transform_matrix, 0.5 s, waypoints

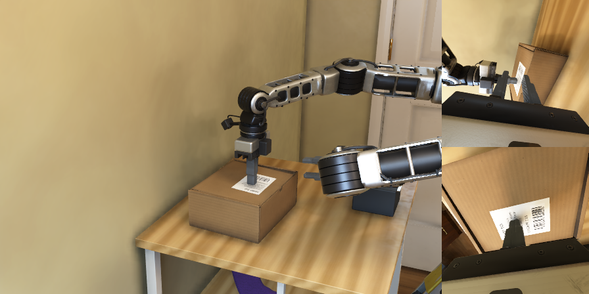R 564 -17 112, 0 0 -100, -25 -97 0, 0. L 424 -57 142, 95 -29 -14, -14 4 -99, 29. Base. Camera 337 1217 652, 23 -91 -34, -97 -24 0
right matrix: 0.967 -0.253 0.004 0.564 -0.253 -0.967 0.002 -0.017 0.003 -0.003 -1.000 0.112; gripper: 0.000
left matrix: -0.294 -0.135 0.946 0.424 -0.956 0.044 -0.290 -0.057 -0.002 -0.990 -0.142 0.142; gripper: 0.029
base: 0.000 0.000 0.000

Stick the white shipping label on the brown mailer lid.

right matrix: 0.967 -0.253 0.002 0.564 -0.253 -0.967 0.002 -0.017 0.001 -0.002 -1.000 0.106
left matrix: -0.293 -0.136 0.946 0.423 -0.956 0.044 -0.290 -0.057 -0.002 -0.990 -0.143 0.142
base: 0.000 0.000 -0.001
